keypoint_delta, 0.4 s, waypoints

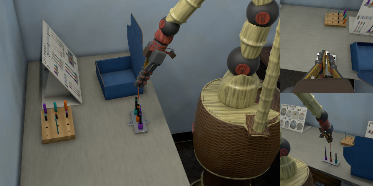R -2 966 1320, -43 89 -15, -35 -1 94, 3. Base. Camera 1193, 0 61 79, 100 0 0

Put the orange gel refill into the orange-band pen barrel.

R501506496497500505500500497
